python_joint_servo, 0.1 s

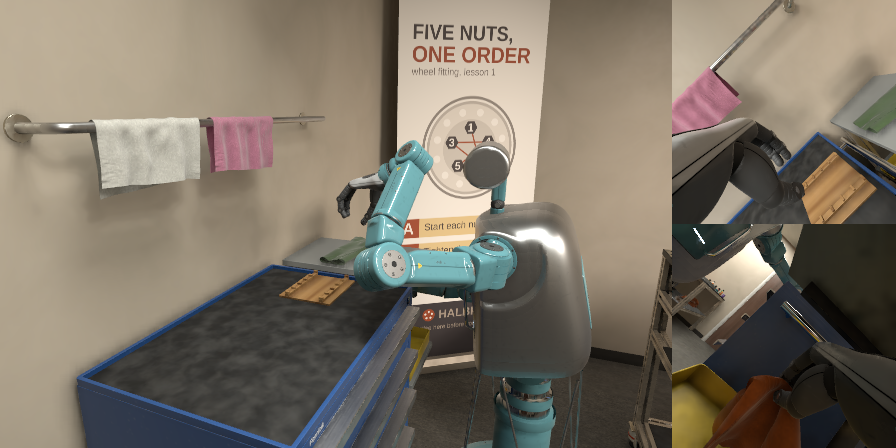R joints 33 13 -19 84 93 -78 -79, 472 -18 740, -4 65 -76, -4 76 65, 0, tips 15 45 122, 20 58 124, 4 57 123. L joints 112 56 -32 127 80 -116 55, 438 273 1177, 30 0 -95, -95 3 -30, 36, tips 15 -21 124, 21 -72 125, 4 -72 125. Torso joints 184. Base. Camera -27 1288 1439, 44 -86 -24, -89 -46 -1
right.servo_j([0.579, 0.221, -0.336, 1.463, 1.621, -1.362, -1.373])
right.gripper.move(0.000)
right.move_thumb(0.015, 0.045, 0.122)
right.move_index(0.020, 0.058, 0.124)
right.move_middle(0.004, 0.057, 0.123)
left.servo_j([1.952, 0.986, -0.567, 2.225, 1.393, -2.018, 0.961])
left.gripper.move(0.036)
left.move_thumb(0.015, -0.021, 0.124)
left.move_index(0.021, -0.072, 0.125)
left.move_middle(0.004, -0.072, 0.125)
torso.move(0.184)
base.move(0.000, 0.000, 0.000)

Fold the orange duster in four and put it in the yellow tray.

right.servo_j([0.600, 0.215, -0.435, 1.459, 1.616, -1.260, -1.360])
right.move_thumb(0.018, 0.063, 0.113)
right.move_index(0.020, 0.043, 0.118)
right.move_middle(0.005, 0.053, 0.121)
left.servo_j([1.947, 0.988, -0.566, 2.228, 1.392, -2.015, 0.961])
torso.move(0.185)
